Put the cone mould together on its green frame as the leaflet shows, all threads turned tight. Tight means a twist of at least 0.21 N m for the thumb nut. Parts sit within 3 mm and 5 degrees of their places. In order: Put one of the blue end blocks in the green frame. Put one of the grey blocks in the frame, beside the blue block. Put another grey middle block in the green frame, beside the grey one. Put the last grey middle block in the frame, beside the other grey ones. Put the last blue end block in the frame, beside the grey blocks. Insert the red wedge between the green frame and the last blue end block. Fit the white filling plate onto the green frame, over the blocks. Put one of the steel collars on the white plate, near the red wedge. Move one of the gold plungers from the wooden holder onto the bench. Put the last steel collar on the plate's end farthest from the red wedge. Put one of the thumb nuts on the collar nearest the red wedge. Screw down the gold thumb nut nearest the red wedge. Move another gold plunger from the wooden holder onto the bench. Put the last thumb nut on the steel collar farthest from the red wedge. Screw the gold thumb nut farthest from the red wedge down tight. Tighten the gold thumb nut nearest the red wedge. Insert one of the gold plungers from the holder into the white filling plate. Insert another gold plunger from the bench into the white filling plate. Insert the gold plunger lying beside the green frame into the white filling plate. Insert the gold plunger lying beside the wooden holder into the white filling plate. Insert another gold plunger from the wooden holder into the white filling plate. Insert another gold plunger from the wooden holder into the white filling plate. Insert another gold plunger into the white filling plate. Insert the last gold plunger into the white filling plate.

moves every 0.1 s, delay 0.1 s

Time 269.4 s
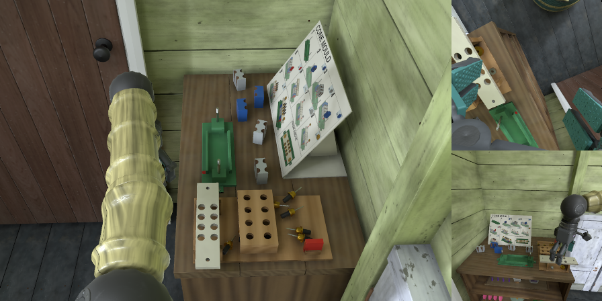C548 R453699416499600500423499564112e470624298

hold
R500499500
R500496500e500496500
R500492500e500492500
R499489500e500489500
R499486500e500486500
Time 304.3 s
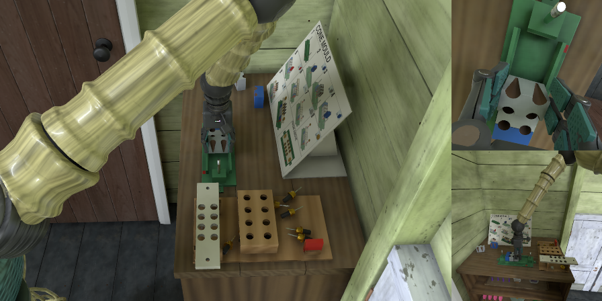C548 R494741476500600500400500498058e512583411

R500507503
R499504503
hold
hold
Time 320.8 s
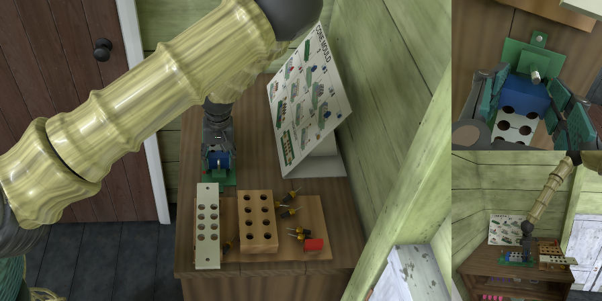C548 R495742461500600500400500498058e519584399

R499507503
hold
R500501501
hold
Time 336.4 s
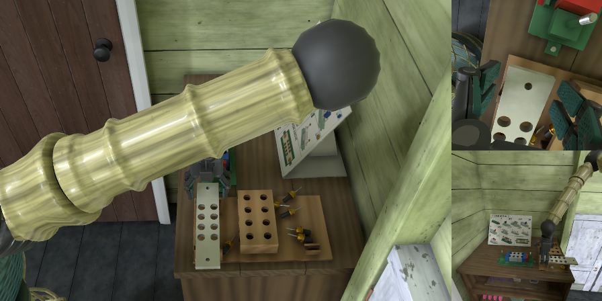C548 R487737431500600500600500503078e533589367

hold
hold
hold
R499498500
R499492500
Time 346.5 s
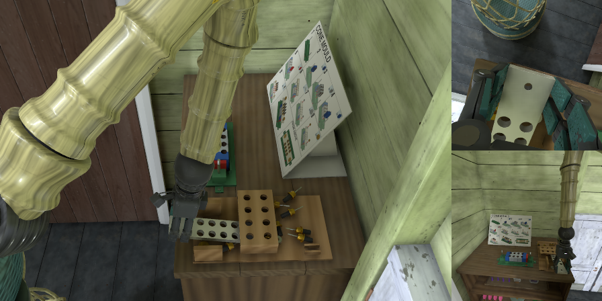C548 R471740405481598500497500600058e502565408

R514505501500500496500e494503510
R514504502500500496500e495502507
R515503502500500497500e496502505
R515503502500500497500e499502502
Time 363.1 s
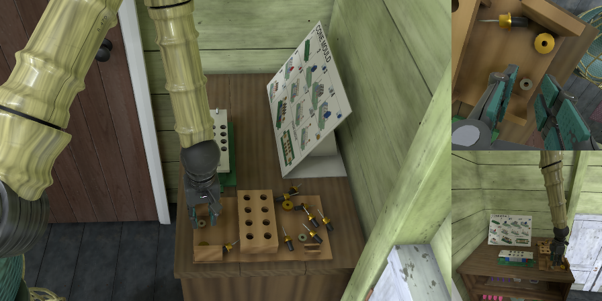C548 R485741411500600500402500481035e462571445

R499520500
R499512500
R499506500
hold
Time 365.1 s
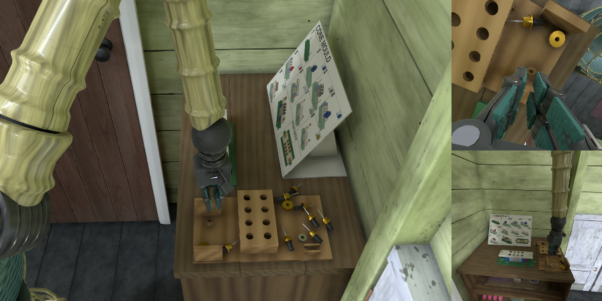C548 R492727418500600500402500481013e465552429

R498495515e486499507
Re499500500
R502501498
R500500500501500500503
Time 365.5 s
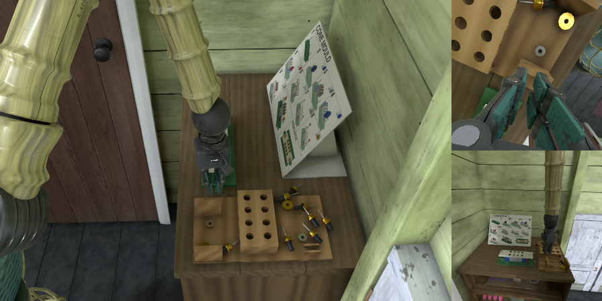C548 R492724426500600500402500481013e456552434

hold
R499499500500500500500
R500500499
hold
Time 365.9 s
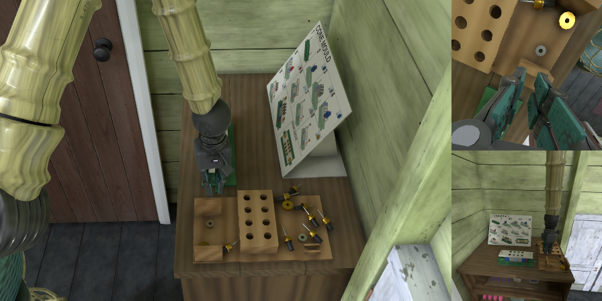C548 R492724426500600500402500481016e457552433

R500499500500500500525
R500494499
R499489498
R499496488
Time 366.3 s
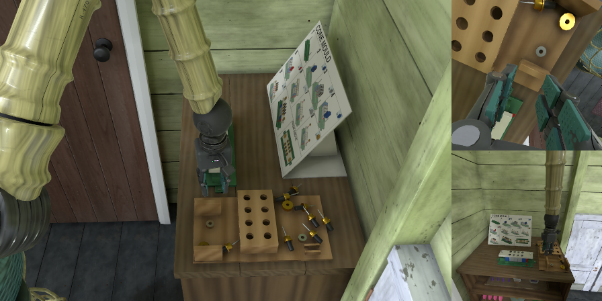C548 R492723426500600500402500481041e456551433

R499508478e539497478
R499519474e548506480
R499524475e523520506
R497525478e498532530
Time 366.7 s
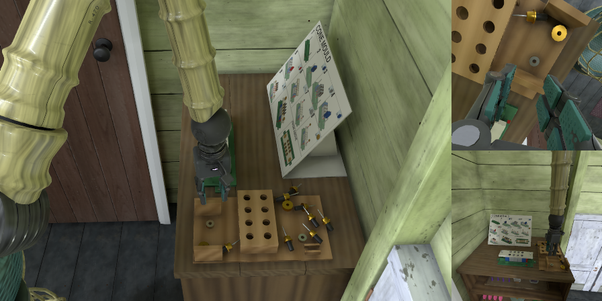C548 R492725418500600500402500481041e467551426

R495523483e493534532
R495522490e495532527
R498519494e496526521
Re496515512
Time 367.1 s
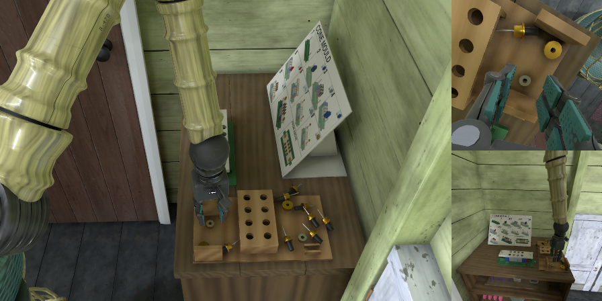C548 R490736411500600500402500481041e466564438

R500503500
hold
R498499500
hold
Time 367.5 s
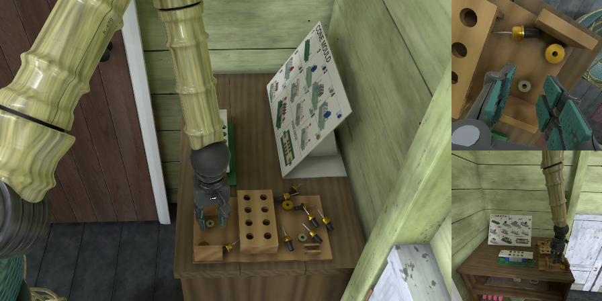C548 R491739410500600500402500481041e465568441

hold
R501501500
hold
hold
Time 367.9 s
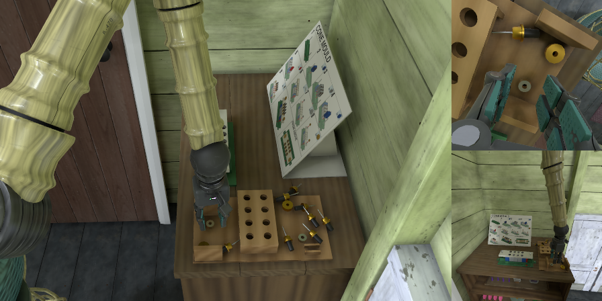C548 R491739411500600500402500481041e465568441

hold
R500506501500500500494
R499513502
R498521502
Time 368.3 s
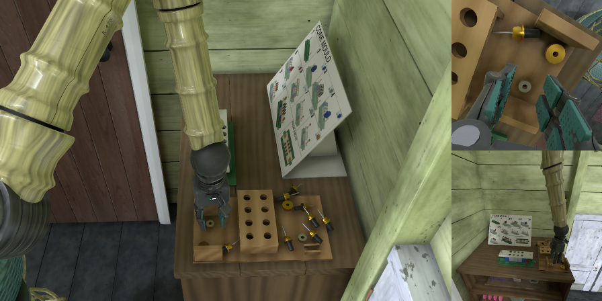C548 R491740411500600500402500481036e466570442

R499524502
R500520500
R500512500
R499505500500500500500
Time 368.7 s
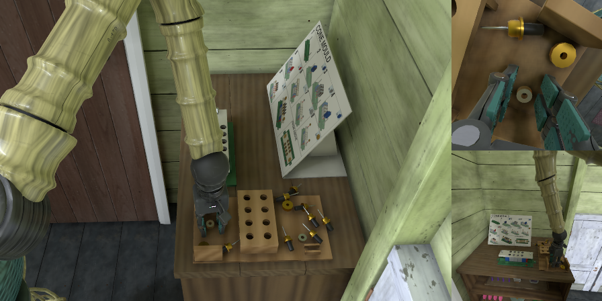C548 R491749411500600500402500481035e465580449

R499501500
hold
hold
hold
hold
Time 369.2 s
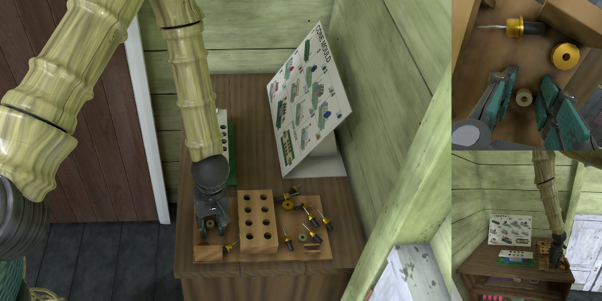C548 R491751411500600500402500481035e465582449

R499499500
R499499500
R499499500
hold
hold
R500500500500500500480
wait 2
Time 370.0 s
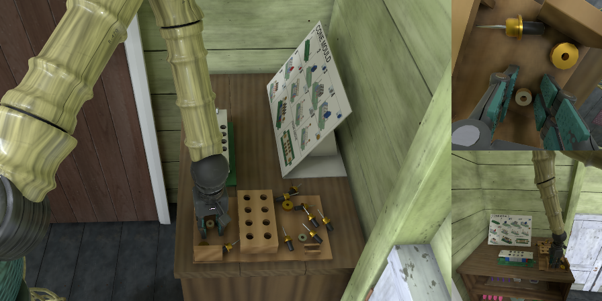C548 R490750411500600500402500481025e465582449

hold
R499498500
R500493500500500500493e499492497
R500485500500500500504e500482491
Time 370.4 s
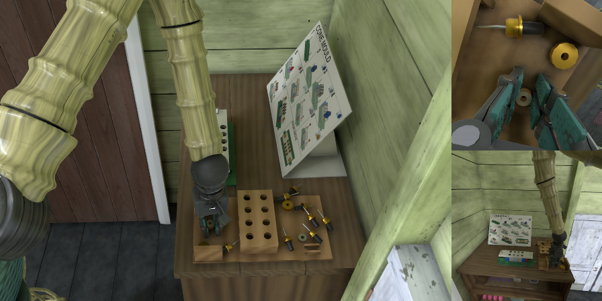C548 R490750411500600500402500481020e465582449

R502471499e504464478
R503460499e509449464
R502457506e517441450
R501461516e513447451
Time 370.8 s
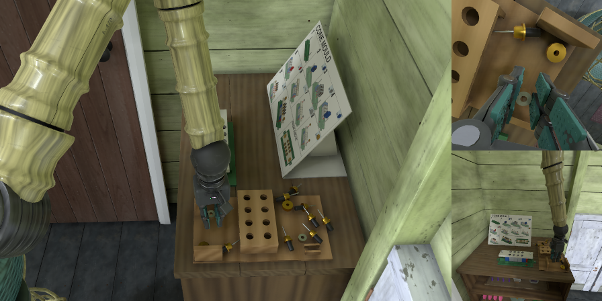C548 R491736411500600500402500481020e466568441

R500470527e485467480
R497478536e461484507
R495484543e453495519
R497490550e447506527
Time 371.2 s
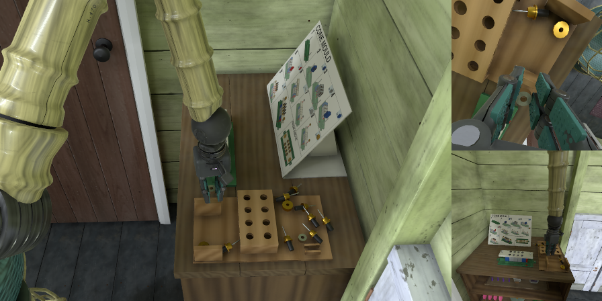C548 R491724424500600500402500481020e460552431

R503498552e449518533
R509507549e465525530
R511512541e484524522
R510512527e496518514
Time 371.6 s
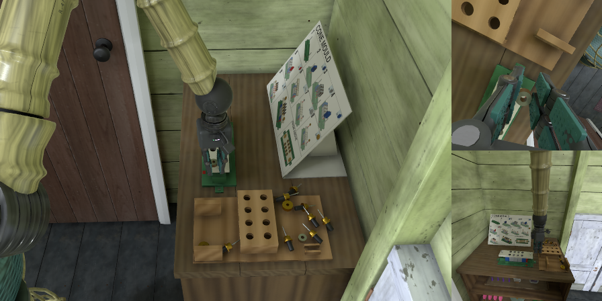C548 R493724445499600499402499481020e440559445

R508507513e502510507
R503502505e503503501
R500500501e502500499
Re501499499
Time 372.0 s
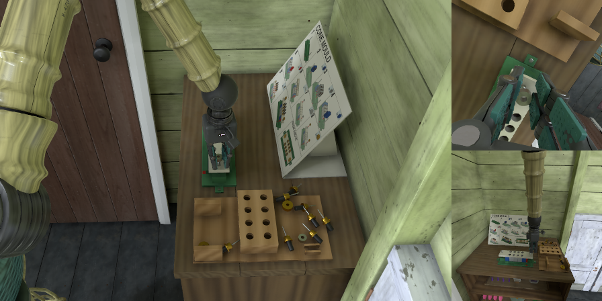C548 R496727451499600500402500481020e438565449

R500500499
R501501500
R501502501
R501503502
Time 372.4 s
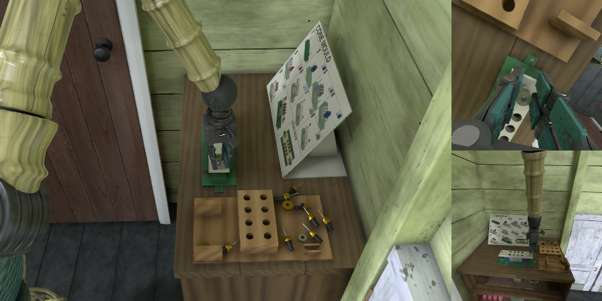C548 R496727451499600500402500481020e439565449

R500504501
R500504500
R500504500500500499500
R500505500
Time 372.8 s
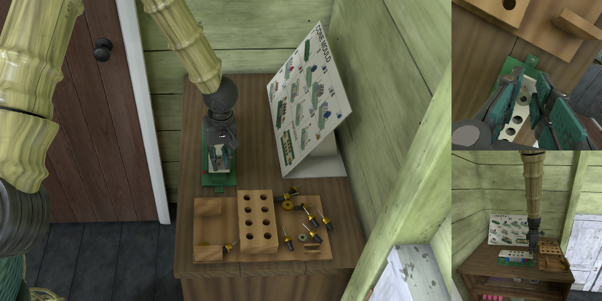C548 R496729451500600500402500481020e440566450

R500505501
R500505500e506503500
R500505500e506502500
R500505500e506502500
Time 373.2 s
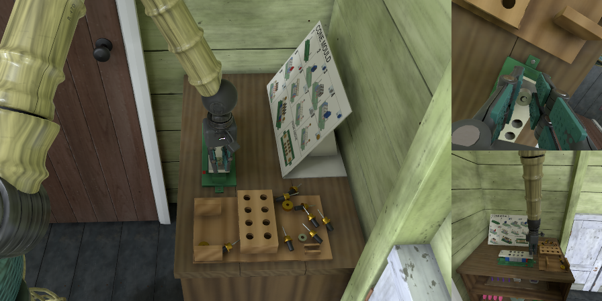C548 R496732451500600500402500481020e441567450

R500505500e505503501
R500505500e504504501
R500505500e504504501
R500500500
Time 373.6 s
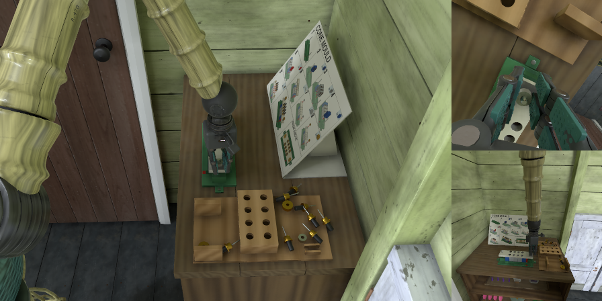C548 R496733451500600500402500481020e443568450

hold
hold
hold
hold
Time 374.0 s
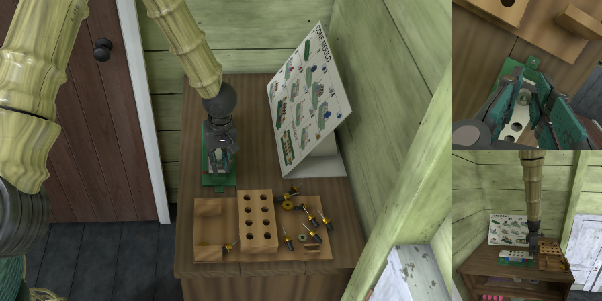C548 R496733451500600500402500481020e442568450

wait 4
R500501501
hold
hold
R500501502
R499501502
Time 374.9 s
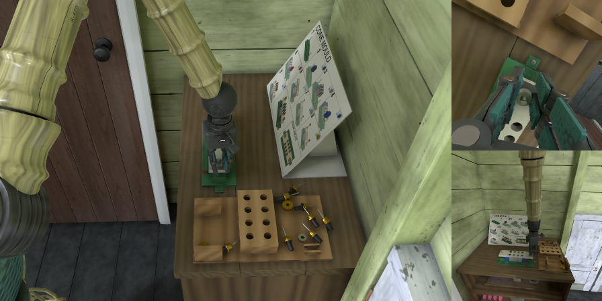C548 R496733451500600500402500481020e442568450

hold
R498501501500500501500
hold
R499501499
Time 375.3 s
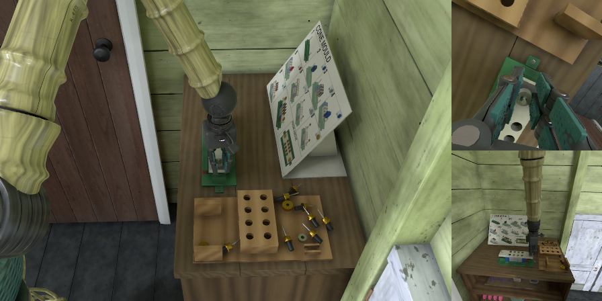C548 R496733451500600500402500481020e442569451

hold
R500499499
R501499499
R501500500
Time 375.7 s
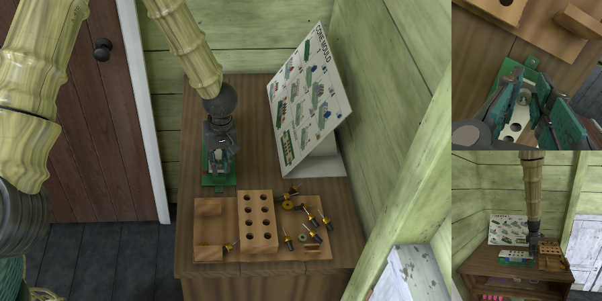C548 R496733451499600500402499481020e442569450

hold
R500500501
R499500501
R499501501
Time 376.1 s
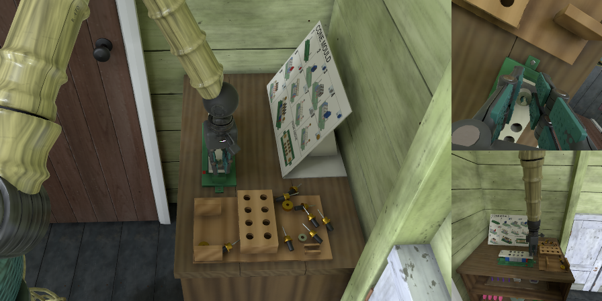C548 R496733451499600500402499481020e442569451

R500503500
R500504500
hold
hold
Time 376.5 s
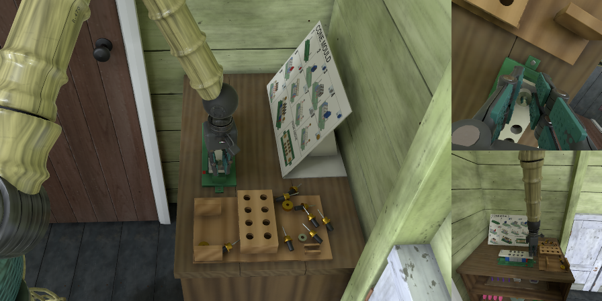C548 R496734451499600500402499481020e443569451

R500500500
hold
hold
hold
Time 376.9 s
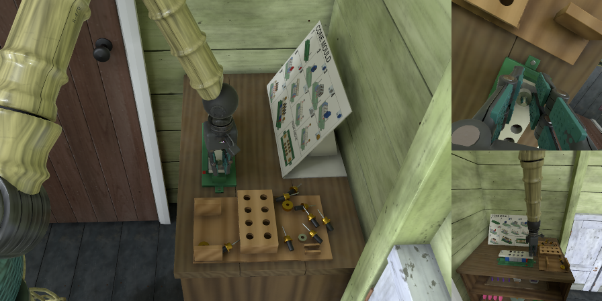C548 R496734451499600500402499481020e443569451

R500500500
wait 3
R500500500500500500516
hold
hold
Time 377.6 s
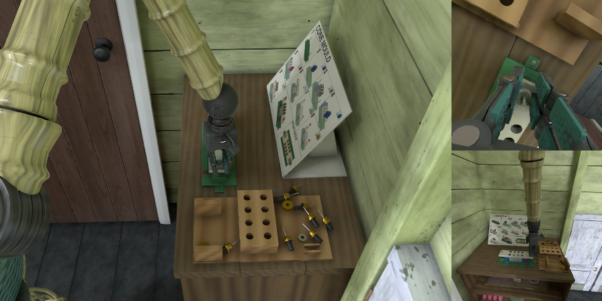C548 R496734451499600500402499481023e443569451

hold
R499498500
R499492500
R500486500
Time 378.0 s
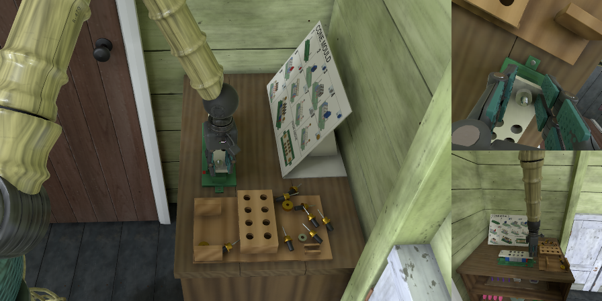C548 R496734451499600500402499481036e443569451

R503479498500499500500
R509477494500497500500
R522485485501493501500e521486486
R534498476501491501500e547492481
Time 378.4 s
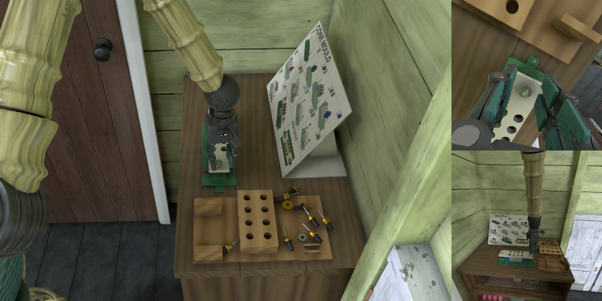C548 R498726450499600500402499479036e439564449

R545508470502490502500
R550512468502489502500
R550513466502488501500e566507472
R549512466502488500500e563507468
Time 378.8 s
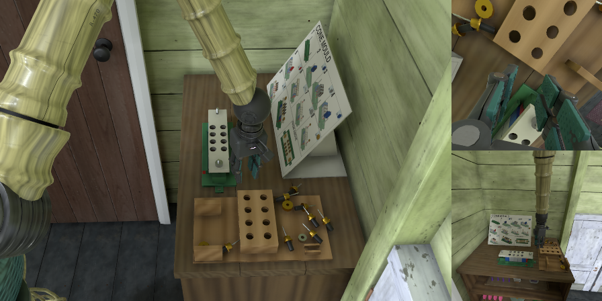C548 R516728438497600502407498464036e462564439

R549511465503487501500
R550509465503486501500
R547508467503485501500e548509465
R540506472503485501500e542508466
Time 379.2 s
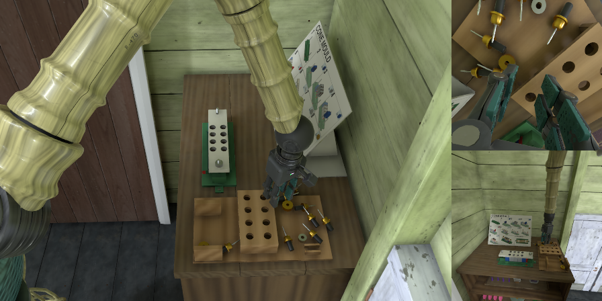C548 R537733423494600505416498446036e488568425

R529503479502488500500e529505474
R517500488502492499500e516503484
R507499496501496499500e507501493
R501499499
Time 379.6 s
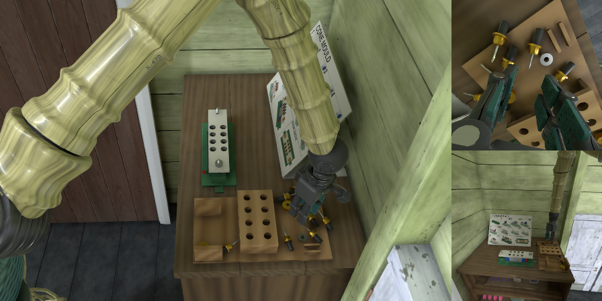C548 R550735413492599508427499432036e501570414

hold
hold
R498506500500501500480
R497513501
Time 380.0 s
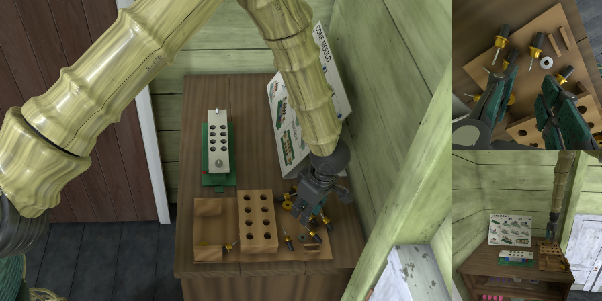C548 R551735412493599507427500431036e502570413

R497521502
R498525503
R498521501e512515497
R498513500
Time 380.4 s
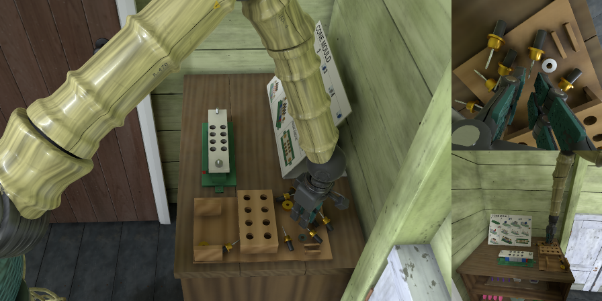C548 R550743413492599507427499432016e505576414

hold
R499500501
R499499501
hold
